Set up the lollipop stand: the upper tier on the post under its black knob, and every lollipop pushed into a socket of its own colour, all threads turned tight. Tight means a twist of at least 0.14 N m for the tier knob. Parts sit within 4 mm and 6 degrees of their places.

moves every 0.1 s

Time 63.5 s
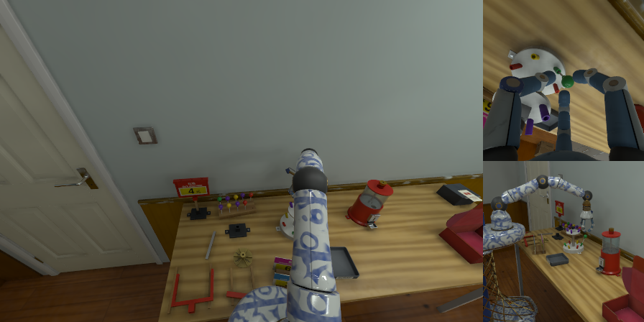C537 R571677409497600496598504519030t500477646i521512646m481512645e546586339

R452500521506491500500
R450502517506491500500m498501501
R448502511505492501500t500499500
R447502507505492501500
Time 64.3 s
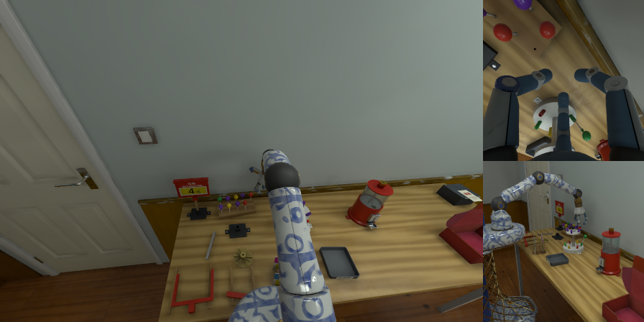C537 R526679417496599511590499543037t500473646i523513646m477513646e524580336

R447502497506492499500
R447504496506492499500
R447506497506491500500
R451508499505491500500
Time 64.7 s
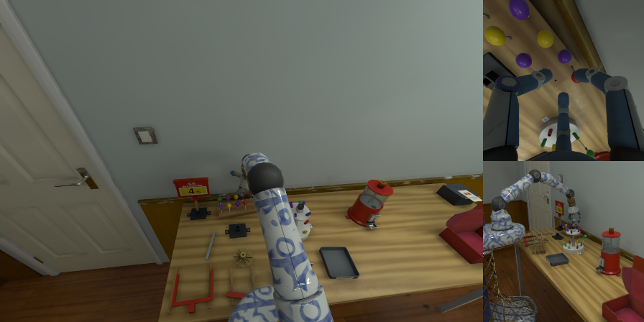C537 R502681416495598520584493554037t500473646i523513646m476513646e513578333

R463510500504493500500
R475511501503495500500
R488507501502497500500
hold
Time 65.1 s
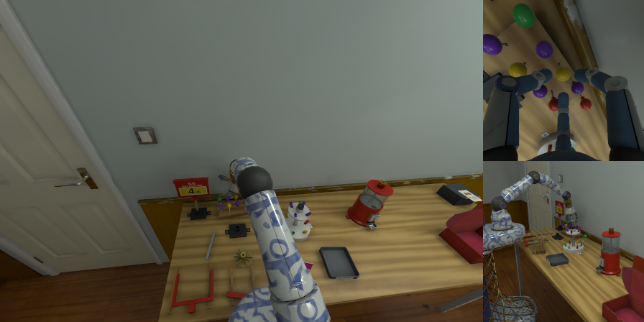C537 R491685416494597523579490560037t500473646i523513646m476513646e507581333

hold
hold
hold
hold
R500507501502500501500
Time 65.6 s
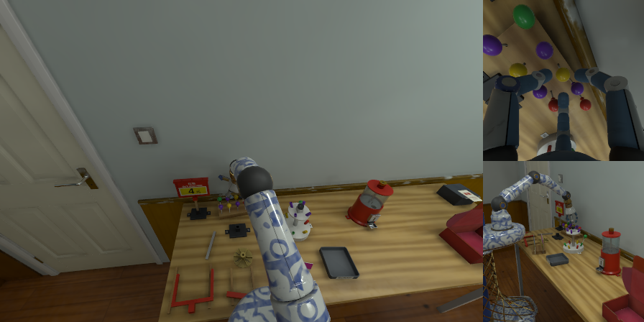C537 R491685417494597524579490560037t500473646i523513646m476513646e507581333

R500513503503500501500t500502500i498499500m502499500
R500514504t500504500i496498500m504498500
R500512503t500504500
Rt500504500i496498500m504498500
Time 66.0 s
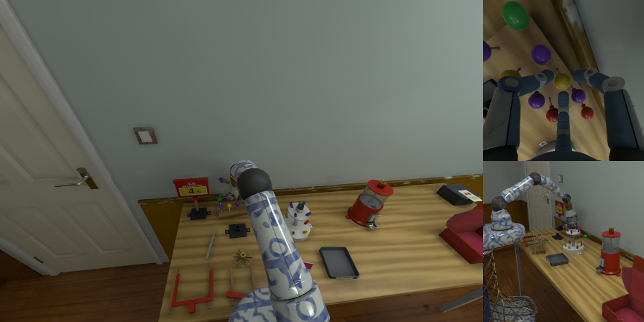C537 R490690418493596526579489560031t500477646i520512646m479512646e507584334

R500502500t500504500i496498500m504498500
R500500500t500504500i496498500m504498500
Rt500503499i496497498m504497498
Rt500512495i485491492m515491492
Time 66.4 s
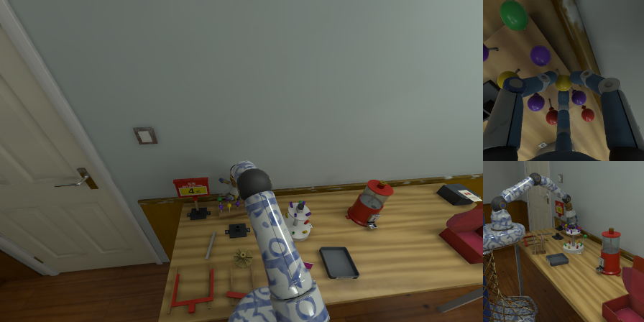C537 R490691418493596526579489560022t500481646i516510646m483510646e507584335

R500498500t500519490i477486485m524486485
R500492500t500520490i477487485m524487485
R500485499t500518490i478488486m522488486
R500480499t500517491i479488487m520488487
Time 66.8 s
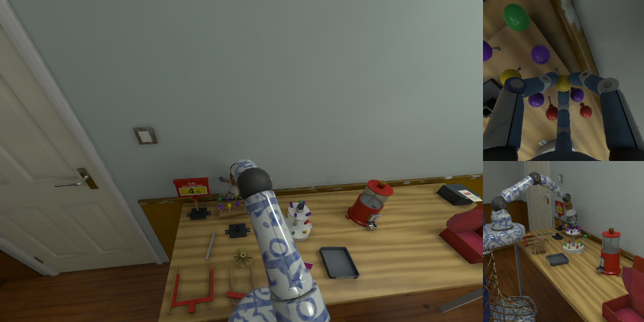C537 R490688418493596526579489560018t500483645i514508645m485509645e507582334

R500477500t500516492i480488488m519488488
R500480500i481489488
R500484500i481489489m519489489
R500491500t500515492i482489489m518489489
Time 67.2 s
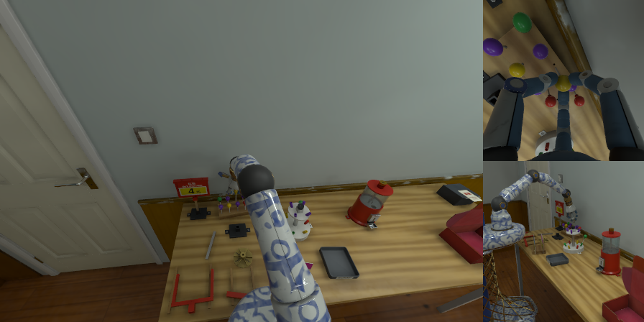C537 R490679418493596526579489560018t500483645i514508645m485509645e508578331

hold
Rt500515493
Rm518489490
R501498499
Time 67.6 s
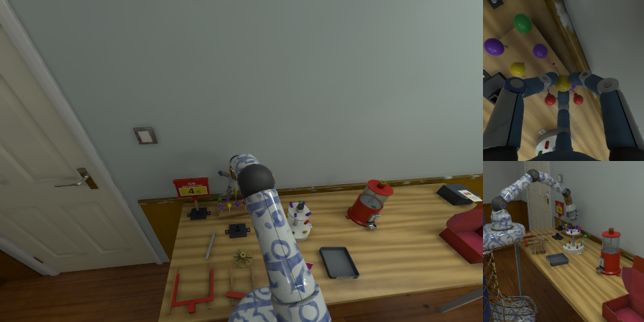C537 R490678418493596526579489560018t500483646i514508645m485509645e508577331

R504489498499499499500t500514493i483490490m517490490
R508479496497497498500
R520473494494495497500i484490490m516490490
R532472492493494496500t500513493i484491491m516490491
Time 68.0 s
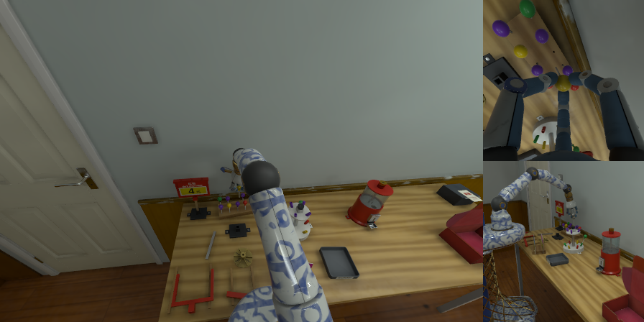C537 R497669416495598520575490565018t500482646i514508645m485509645e510574330

R542481493492493496500
R547491494492493496500
R549499495492493496500
R549503495492493496500t500514493i483490490m517490490
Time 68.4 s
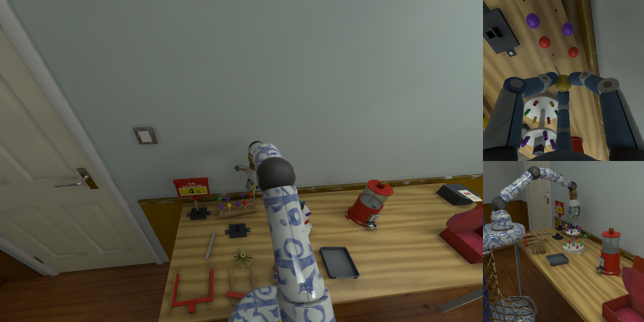C537 R517666413499600509567494574018t500482645i514508645m485509645e519572331

R549507494492493496500
R548510493492493497500
R547511492492493497500
R546513491492493497500
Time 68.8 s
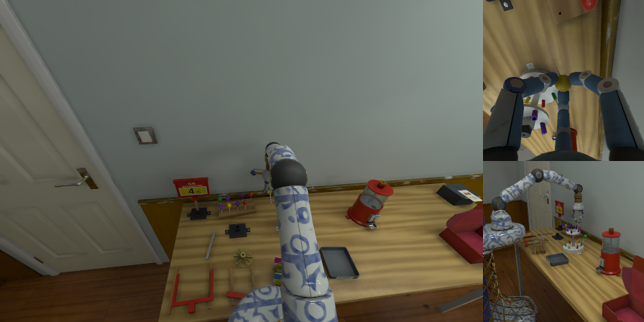C537 R538670409502600497558501581018t500482645i514508645m485509645e529576335

R544517490492493497500
R540519490492494497500
R528519491494495498500
R516516493496496499500
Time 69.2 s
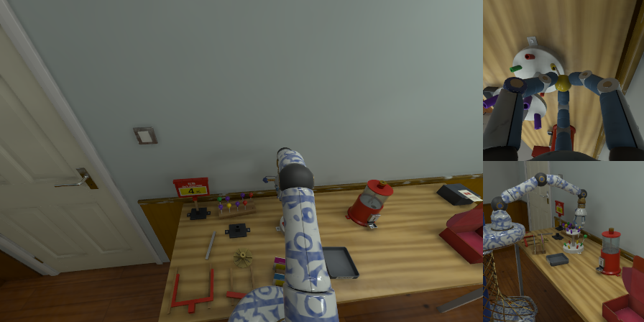C537 R553678405505599487551508586018t500482645i514508645m485509645e536583338

R507509496498498499500
R502503499
hold
hold
hold
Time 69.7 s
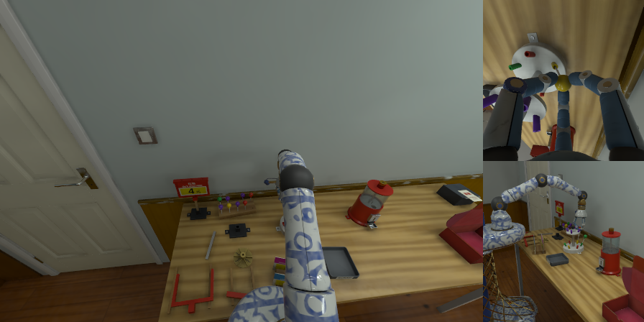C537 R554680404506599486550509586018t500482645i514508645m485509645e537584339

hold
hold
R500499500
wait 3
R500503499500500499500
R501506498501499498500
R502507497
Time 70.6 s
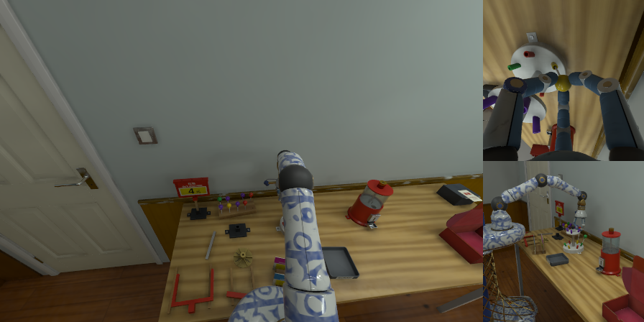C537 R554681404508599487550507587018t500482645i514508645m485509645e536584339

R502506497t500518490i480487486m521486486
R502507497t500528483i469481475m532481474
R502509496t500530481i467480472m534479471
R503511496t500529480i466480471
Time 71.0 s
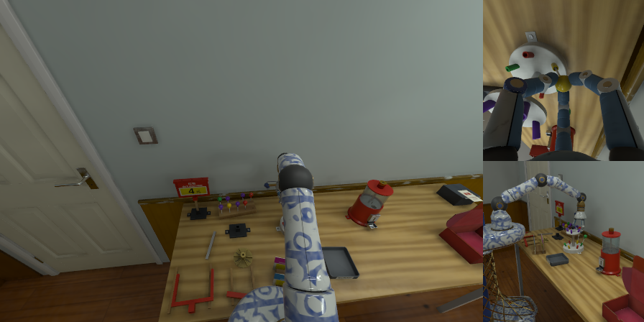C537 R555684403508599488549507587017t500483645i514508645m486509645e536584339

R504512496i466479471
R504513495t500529481
R504512495
R503508496
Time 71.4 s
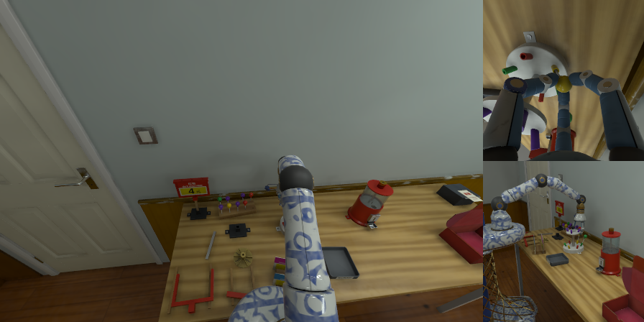C537 R556687402508599488549506587017t500484644i514509645m486509645e537585339

hold
hold
R501504498t500515492i481488488m519488488
R500500500t500501500i499500500m501500500
R499492501t500499500i501500500m499500500
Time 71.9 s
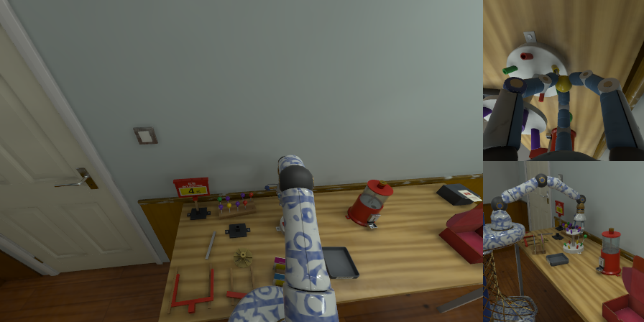C537 R555687402508599488549507587018t500483645i515509645m485509645e537585339

R498484502t500499500i501501500m499500500
R490478503500499500500t500499499m499500499
R481480503501498501500t500494500i505503500m495503500
R467486505502498502500t500493501i506503501m494504501
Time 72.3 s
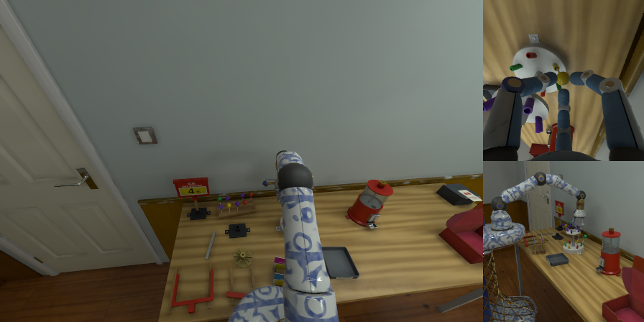C537 R551679403508599489548506587023t500480645i516510645m483510645e534581337

R455493505503498503500t500494501i506503501m494503501
R450498505503497503500t500496501i504502501m496502501
R449501505503497502500i503501501
R450504505503497502500t500498501
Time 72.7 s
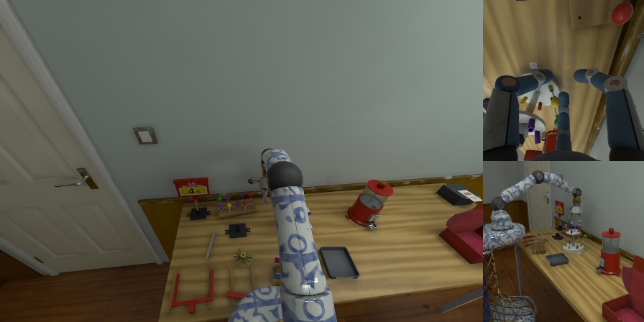C537 R530677406505600493545504589036t500474646i522513646m478513646e526579336

R451505504503497503500
R452507504503497503500
R454509504502498503500
R465511503502498503500
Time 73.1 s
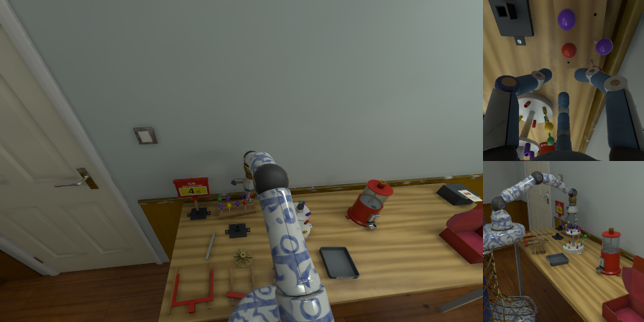C537 R509680408501600497541502591037t500473647i523513647m477513646e517582336

R479512502502498502500
R491508501
hold
hold
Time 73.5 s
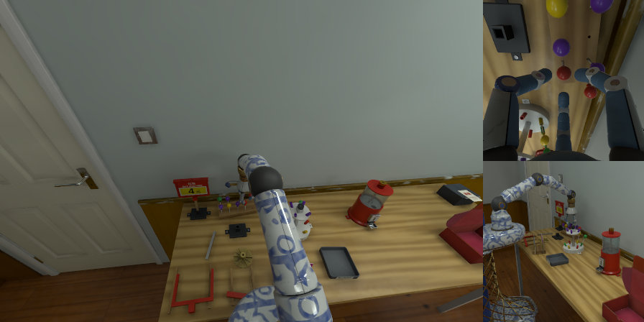C537 R503684408500600498539502592037t500473647i523513647m477513646e515584337

hold
R500507500
R499513500t500503500i498499500m501499501
R499514501t500505500i496498500m503498501
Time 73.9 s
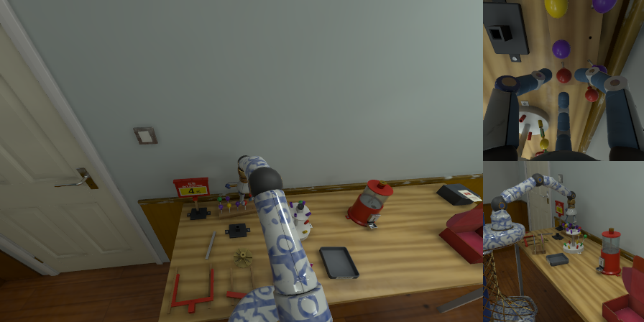C537 R503687408500600498539502592037t500473647i523513647m477513646e515585338

R500512501t500505500i496498500m504498500
R500507500t500505500i496498500m505497500
Rt500505500i496498500m505497500
Rt500504499i495497498m505497498
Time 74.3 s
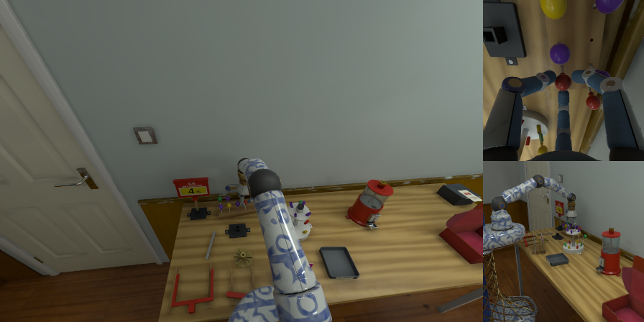C537 R503690408500600498539502592025t500480647i518511647m482511647e515588338

Rt500513494i483490491m516490491
Rt500502499i498499499m502498499
R500499500t500506498i493496497m508496497
R500492500t500512495i486492493m515492493
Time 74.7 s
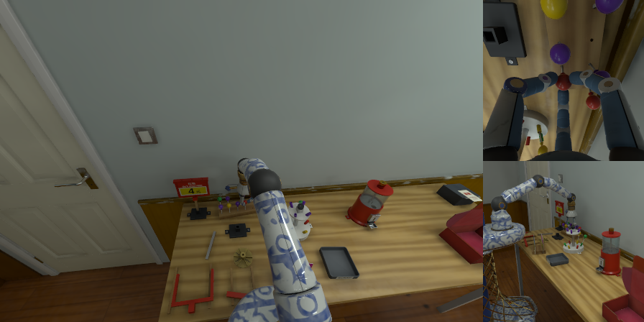C537 R503690408500600498539502592019t500482646i516509646m485509646e515587338

R500485500t500515493i482490490m519490489
R500480499t500512494i484491491m516491491
R500477500t500510495i487493493m513492493
R500479500t500508496i489494494m511494494
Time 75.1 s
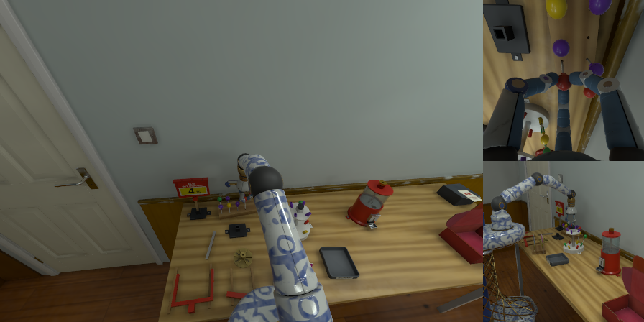C537 R503682408500600499539501592017t500484646i515509645m486508646e515583336

R500484500t500507497i491495495m510495495
R500492500t500506497i491495496m509495496
Ri492495496m508495496
hold
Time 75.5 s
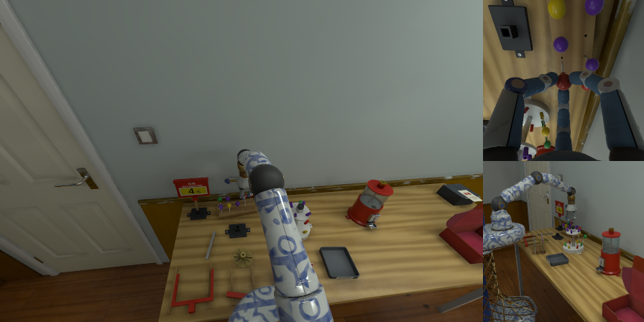C537 R503678409500600498539501592018t500483646i515508646m486508646e515581335

Ri492496496
R501497499
R506488498500500502500
R514478497500500503500
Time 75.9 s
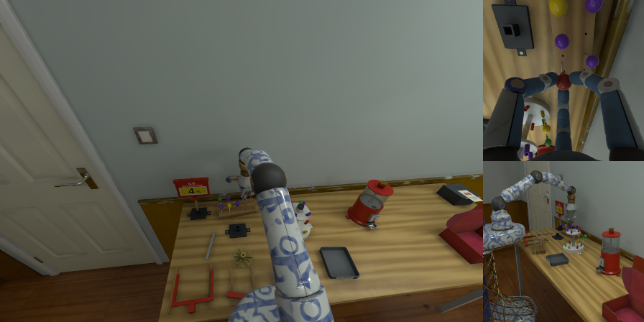C537 R505674408498600499539502592018t500483646i515509646m486508646e516579335

R527472495500500504500
R539472492500500505500
R546473491500500505500t500507497i491495496m509495495
R548476490500500505500
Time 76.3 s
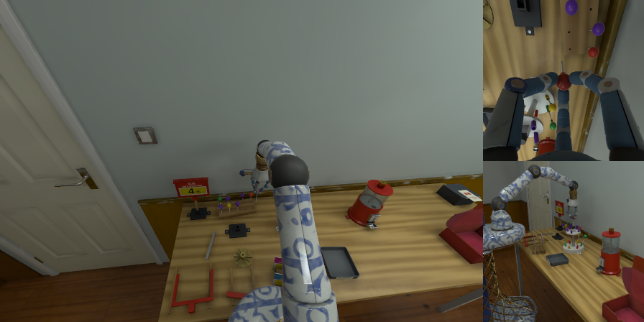C537 R521662405491600499539504592018t500483646i515509646m486508646e527570330

R548479490500500505500
R549480490499500505500
R550481490499500505500
R550481490500500505500
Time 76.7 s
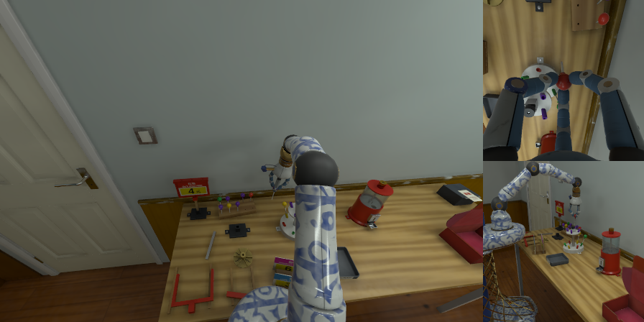C537 R543654401483598500539507592018t500483646i515509646m486508646e540564325

R550482490500500505500
R550483490499501505500
R550487489499501504500
R551490488500500504500
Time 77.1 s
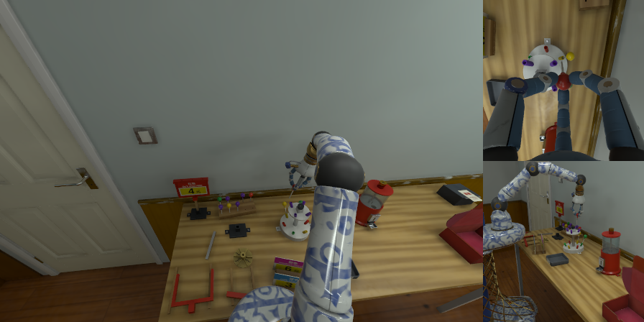C537 R565647396475597500539510592018t500483646i515509646m486508646e552563322

R552494486500500505500
R552500486500500506500
R548511487500500506500
R544523488499500505500
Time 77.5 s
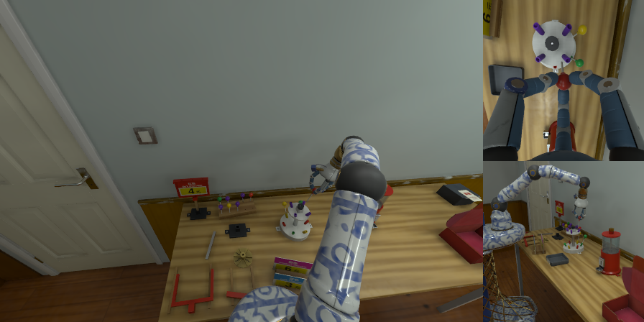C537 R586649391466594500538513592018t500483646i515509646m486508646e565569321

R535536491500500505500
R526545494500500505500
R516549495500500505500
R508549496500500504500
